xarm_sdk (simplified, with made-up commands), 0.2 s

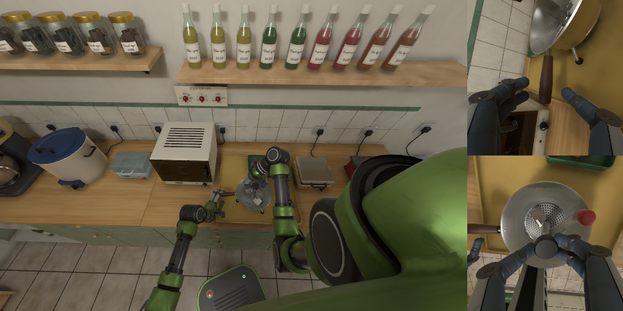R 445 -288 1059, 1 0 -100, -19 -98 0, 24, tips 0 -21 144, 12 21 146, -12 20 146. L 474 -118 1000, 55 -71 -43, -48 15 -87, 46, tips 0 33 146, 12 -31 147, -12 -31 147. Base. Camera 103 -30 1824, 58 -24 -78, -38 -92 0
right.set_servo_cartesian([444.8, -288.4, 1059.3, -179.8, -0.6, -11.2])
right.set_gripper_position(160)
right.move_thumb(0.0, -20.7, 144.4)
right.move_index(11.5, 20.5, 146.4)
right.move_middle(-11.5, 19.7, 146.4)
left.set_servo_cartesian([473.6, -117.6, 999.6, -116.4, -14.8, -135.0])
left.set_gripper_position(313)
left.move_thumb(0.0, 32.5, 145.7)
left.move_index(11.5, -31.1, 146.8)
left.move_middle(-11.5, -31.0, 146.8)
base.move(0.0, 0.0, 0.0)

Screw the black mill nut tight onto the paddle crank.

right.set_servo_cartesian([444.0, -288.3, 1058.7, -179.8, -0.6, -11.2])
right.set_gripper_position(62)
right.move_thumb(0.0, -2.7, 137.4)
right.move_index(11.5, 4.7, 141.2)
right.move_middle(-11.5, 3.8, 140.5)
left.set_servo_cartesian([474.5, -118.8, 998.6, -116.4, -14.8, -135.0])
left.set_gripper_position(309)
left.move_thumb(0.0, 30.2, 145.7)
left.move_index(11.5, -29.3, 146.8)
left.move_middle(-11.5, -29.1, 146.8)
